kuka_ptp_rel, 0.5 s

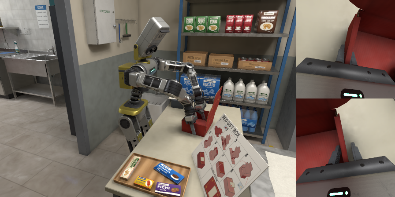R joints 89 20 -124 100 59 -67 102, 452 -113 24, 34 -18 -92, -16 -98 13, 33. L joints 82 32 -113 96 58 -55 68, 492 123 24, 34 -6 -94, -18 -98 0, 9. Torso joints 440. Base. Camera 543 -1261 700, -32 87 -36, 94 35 0

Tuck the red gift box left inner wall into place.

R: PTP_REL {A1 0.05, A2 0.03, A3 0.00, A4 0.16, A5 -0.07, A6 -0.07, A7 0.12}
L: PTP_REL {A1 1.00, A2 -1.86, A3 -1.51, A4 1.62, A5 -6.39, A6 -5.59, A7 4.17}
L: GRIP(33.3)
